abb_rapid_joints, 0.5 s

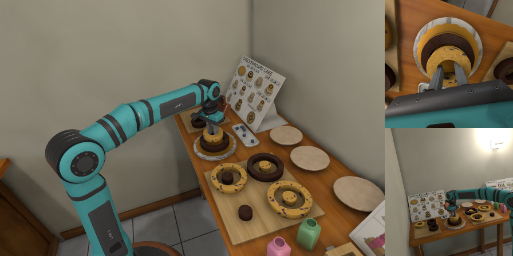R joints 2 2 99 0 79 3, 673 -16 82, 0 0 -100, 8 100 0, 26. Base. Camera 39 -569 702, 56 61 -56, 65 -74 -16
MoveAbsJ [1.5,1.6,98.8,0.2,79.5,3.2], vmax, fine, tool0;
g_MoveTo 26.3;
Set_base [0.0,0.0,0.0];

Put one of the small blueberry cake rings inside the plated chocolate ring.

MoveAbsJ [1.7,1.6,99.7,0.0,78.7,3.1], vmax, fine, tool0;
g_MoveTo 29.1;
Set_base [0.1,0.0,0.0];
